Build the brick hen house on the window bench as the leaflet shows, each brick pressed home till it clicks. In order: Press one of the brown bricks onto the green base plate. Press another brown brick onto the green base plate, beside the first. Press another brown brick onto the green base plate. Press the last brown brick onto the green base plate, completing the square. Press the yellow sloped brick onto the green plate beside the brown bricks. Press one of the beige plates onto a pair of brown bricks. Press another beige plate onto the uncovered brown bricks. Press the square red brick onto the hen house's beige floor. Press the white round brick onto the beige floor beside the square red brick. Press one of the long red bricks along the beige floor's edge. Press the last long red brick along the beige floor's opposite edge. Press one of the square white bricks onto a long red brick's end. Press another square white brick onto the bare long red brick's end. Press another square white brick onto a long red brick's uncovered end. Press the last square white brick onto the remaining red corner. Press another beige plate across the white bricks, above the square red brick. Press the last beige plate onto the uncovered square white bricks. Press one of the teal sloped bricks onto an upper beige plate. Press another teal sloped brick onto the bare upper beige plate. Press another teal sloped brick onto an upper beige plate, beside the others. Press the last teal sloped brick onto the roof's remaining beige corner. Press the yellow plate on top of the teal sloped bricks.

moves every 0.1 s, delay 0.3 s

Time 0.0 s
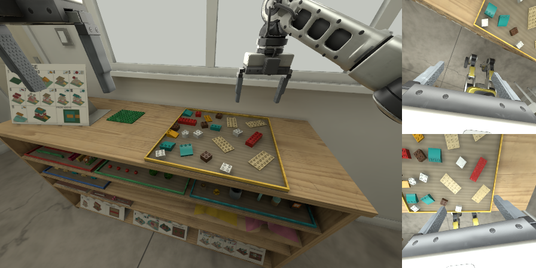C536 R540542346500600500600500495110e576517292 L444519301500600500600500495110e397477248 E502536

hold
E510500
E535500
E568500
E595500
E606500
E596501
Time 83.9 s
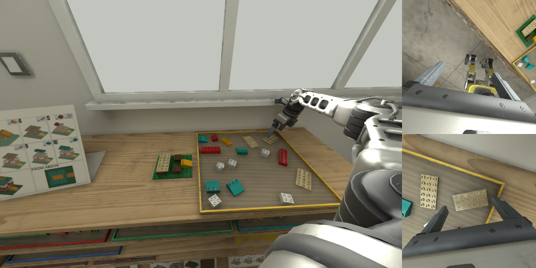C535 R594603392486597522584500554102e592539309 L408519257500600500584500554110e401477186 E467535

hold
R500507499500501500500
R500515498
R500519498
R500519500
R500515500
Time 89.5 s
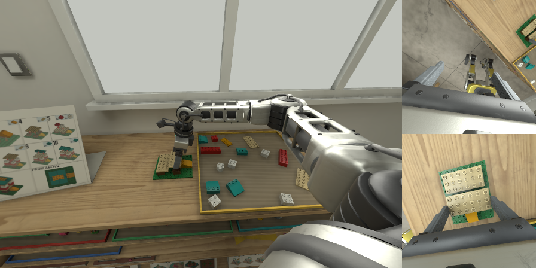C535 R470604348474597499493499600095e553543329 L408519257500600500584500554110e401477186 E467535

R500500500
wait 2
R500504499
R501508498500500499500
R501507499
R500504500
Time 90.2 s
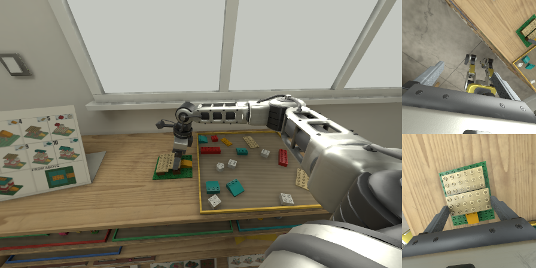C535 R470605348474597499494499600095e553543329 L408519257500600500584500554110e401477186 E467535

R499503500
R499502500
R499501499
R499501498
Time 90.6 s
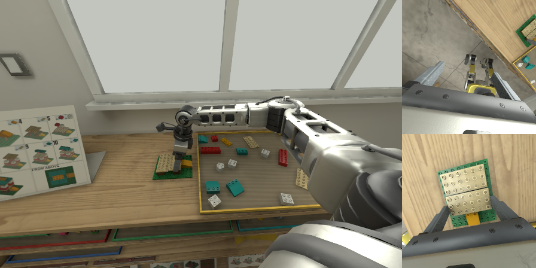C535 R470607347475597499494499600095e552544329 L408519257500600500584500554110e401477186 E467535

R500501499
R502501500
R502501501
R501501503
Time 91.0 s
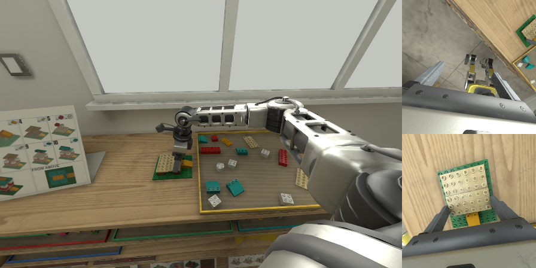C535 R469608347475597499494499600095e552544329 L408519257500600500584500554110e401477186 E467535

R499501503
R497501501
R498501499
R499502498
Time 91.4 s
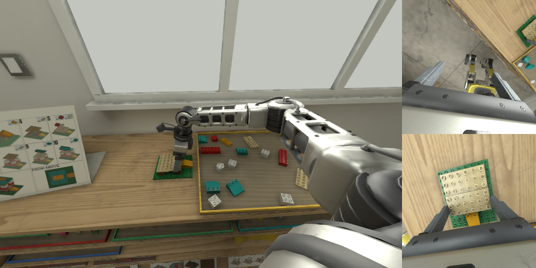C535 R470608348475597499494500600095e552544329 L408519257500600500584500554110e401477186 E467535

R500506498
R501510499
R501514500
R501518500
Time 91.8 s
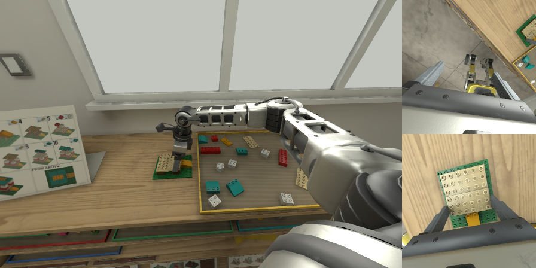C535 R469608347475597499494499600095e552545329 L408519257500600500584500554110e401477186 E467535

R501516499
hold
hold
R501509499
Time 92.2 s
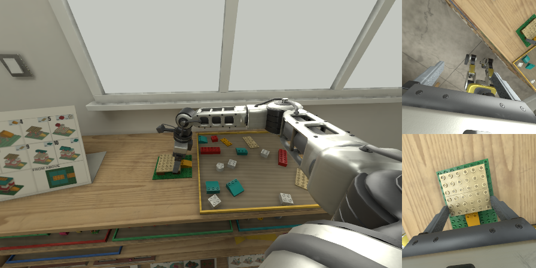C535 R469609348474596499494499600095e552545330 L408519257500600500584500554110e401477187 E467535

R501503499
R501499499
R501497499
R500496500
hold
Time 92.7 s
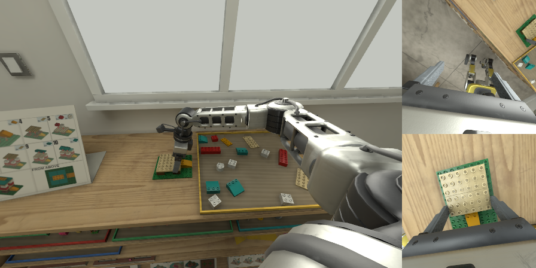C535 R469609347474597499494499600095e553545329 L408519257500600500584500554110e401477186 E467535

hold
hold
hold
R500502500
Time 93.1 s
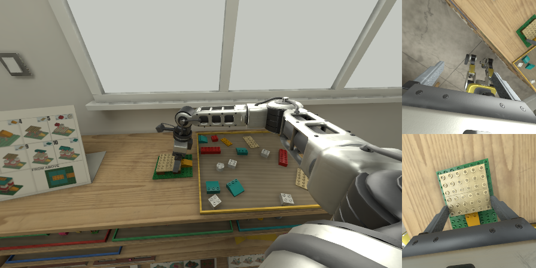C535 R469608347475597499494499600095e552545329 L408519257500600500584500554110e401477186 E467535

R500503500500500500514
R500502500500500500512
hold
hold
hold
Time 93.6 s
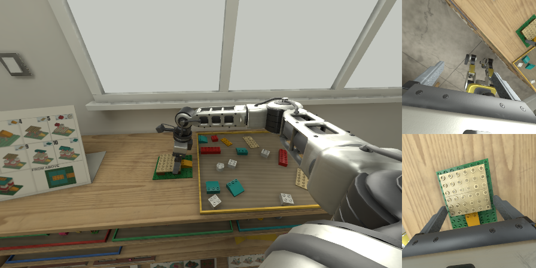C535 R469608347475597499494499600107e552545329 L408519257500600500584500554110e401477186 E467535

hold
R500492500
R500483500500499500500
R500476499500493500500
R501475499500486500460
R502475500500479500460
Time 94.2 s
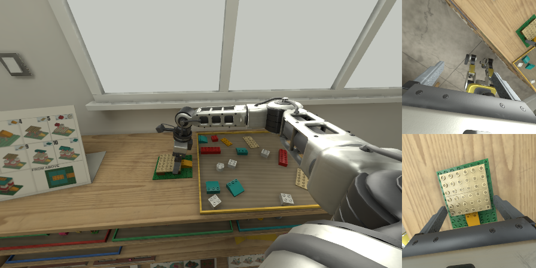C535 R469606347475597499493499600107e552543329 L408519257500600500584500554110e401477186 E467535

R504478500500473500460
R505480501500469500500
R507483502500468500500
R509485504500469500460
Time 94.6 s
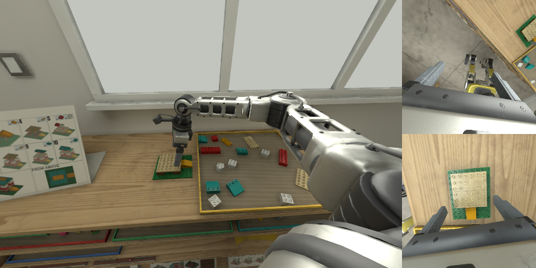C535 R470595347476597493469499595107e552540330 L408519257500600500584500554110e401477186 E467535

R511488505500469500474e495492501
R513492506500468499500
R514495507500468499500
R514498508500469500500
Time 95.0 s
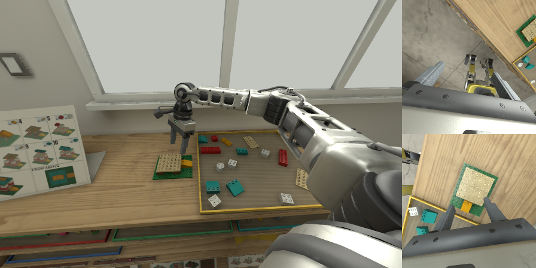C535 R474588348481597483429499571047e550537330 L408519257500600500584500554110e401477186 E467535

R515500508500469500500
R515501509500469500500
R514502509500469500500
R513503509500469500500
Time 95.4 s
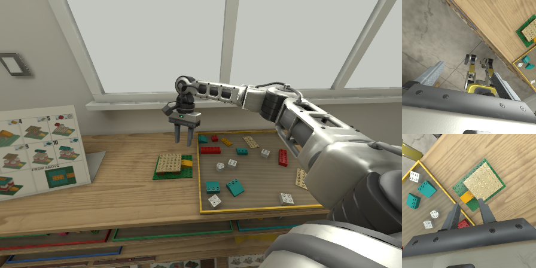C535 R480586351492597476405500530042e547536330 L408519257500600500584500554110e401477186 E467535

R513503510500468500500
R512504511500468500500
R511505511501469500500
R511505510500469500500
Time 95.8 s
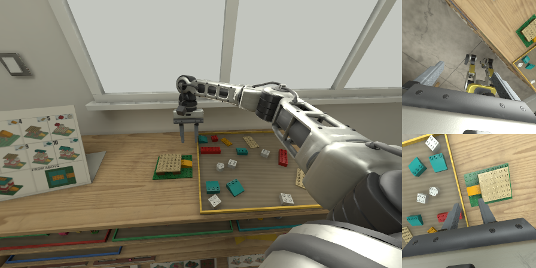C535 R486587355504597475401499483042e544536331 L408519257500600500584500554110e401477186 E467535

R510504511500468500500
R510505512500468500500
R509506512500469500500
R509506512500469500500
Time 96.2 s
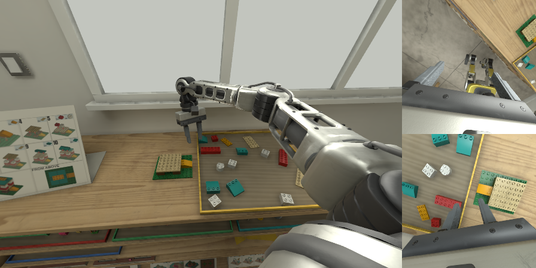C535 R491589360515597479420499440042e542536331 L408519257500600500584500554110e401477186 E467535

R508506512501469500500
R508506512501469500500
R508506512500468500500
R508506512500468500500
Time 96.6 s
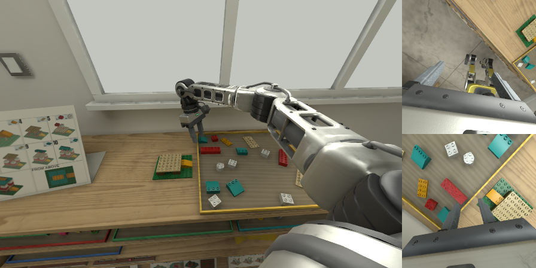C535 R495591365523597488457499410042e542536331 L408519257500600500584500554110e401477186 E467535

R508506513500469500500
R508505513500469500500
R508505512500469500500
R509506512500469500500
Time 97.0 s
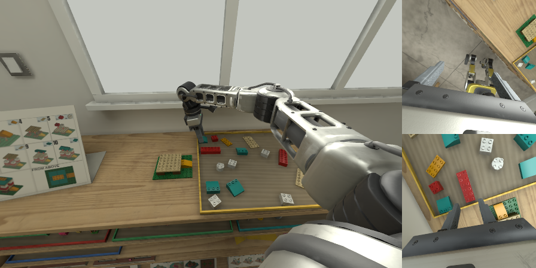C535 R498594370526597501503500400042e545536331 L408519257500600500584500554110e401477186 E467535

R508506513500469500500
R508505513500469500500
R509505513500468500500
R509505513500468500500
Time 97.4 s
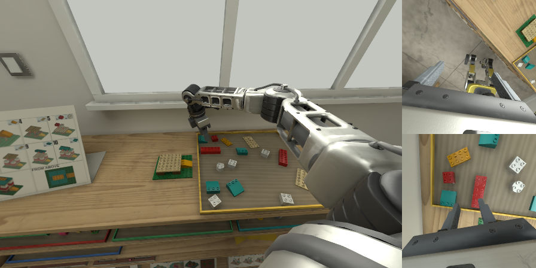C535 R502597376523597512548500412042e550537330 L408519257500600500584500554110e401477186 E467535

R509505513500469500500e516497497
R510506513500469500500
R510505513500469500500
R511505513500469500500
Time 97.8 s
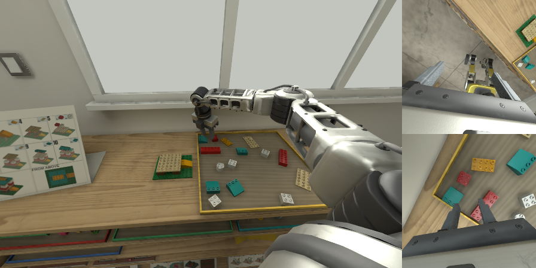C535 R506599382515597521583500444042e557537329 L408519257500600500584500554110e401477186 E467535

R511505514500470501500
R511505513500473500500
R510505511500477500500
R508503509500483500500
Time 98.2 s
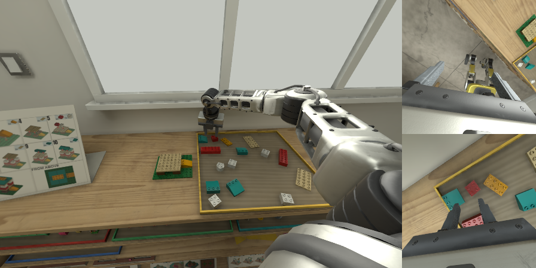C535 R511601387503597525599500488042e564537327 L408519257500600500584500554110e401477186 E467535

R506502507501488500500
R503501503500494500500
R501501501500498500500
hold
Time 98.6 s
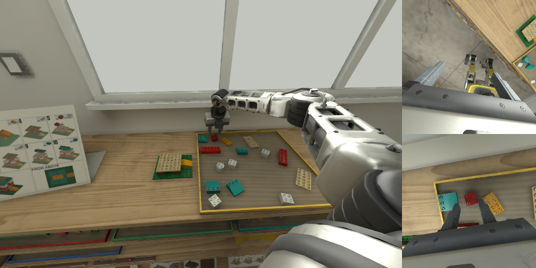C535 R514602392495597525598500519042e566538326 L408519257500600500584500554110e401477186 E467535

hold
hold
R500507501500501500495
R500513502
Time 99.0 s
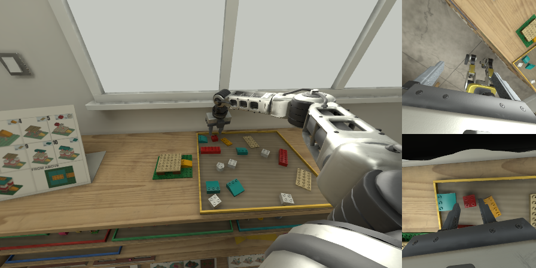C535 R515603392494597525597500523042e566538326 L408519257500600500584500554110e401477186 E467535

R500516501
R500515500
R500513500
R499509500
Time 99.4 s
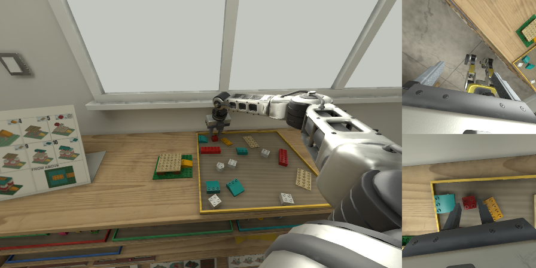C535 R515607393494597525598500522037e565540326 L408519257500600500584500554110e401477186 E467535

R499505500
hold
hold
R501500500500500500463
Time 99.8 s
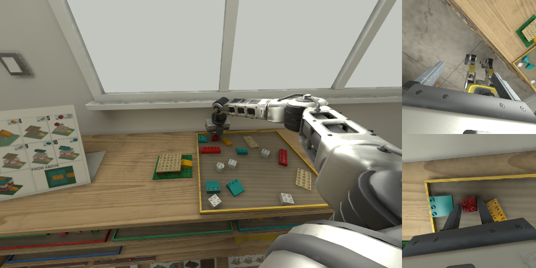C535 R515612393494597525598500522037e564542326 L408519257500600500584500554110e401477186 E467535

hold
R500500500
hold
hold
hold
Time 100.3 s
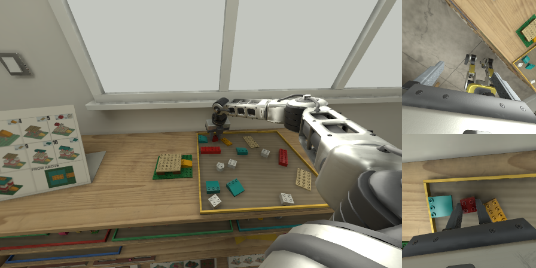C535 R515612393494597525598500522031e565542326 L408519257500600500584500554110e401477186 E467535

R500491500
R498482499
R491476493500501500500
R481476485
R469483476500502500500
R461492470500503500500
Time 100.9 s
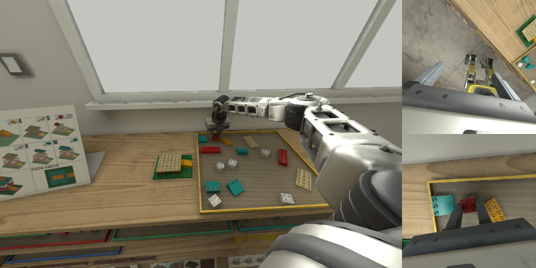C535 R514607392494597525598500521031e565540326 L408519257500600500584500554110e401477186 E467535

R457497467500503500500
R457498466499503500500e478496506
R457498466499503500500e475494506
R457498467500504500500
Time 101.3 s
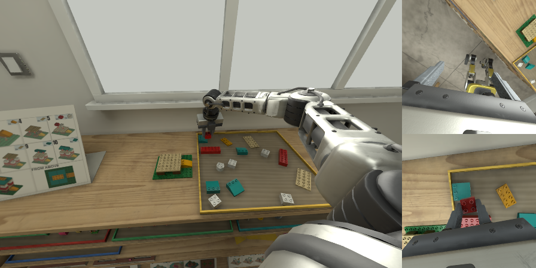C535 R500600382495596526598500518031e561538328 L408519257500600500584500554110e401477186 E467535

R457498467500504500500
R457497467500503500500
R458498466500503500500
R459499468500503500500
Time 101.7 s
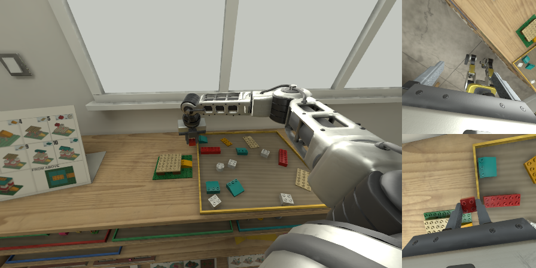C535 R481600367497597526599500512031e549536330 L408519257500600500584500554110e401477186 E467535

R463501472499502501500
R470503476499502501500
R480506484
R488507491
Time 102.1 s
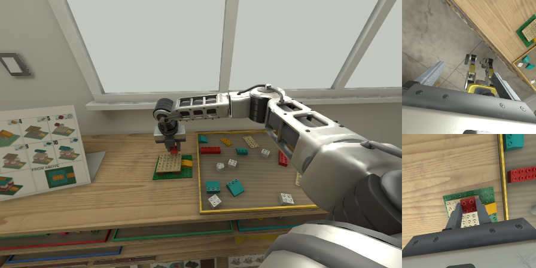C535 R463599353498597526600500508031e533537330 L408519257500600500584500554110e401477186 E467535

R494506496500500500500
R497503497
R499501499
hold
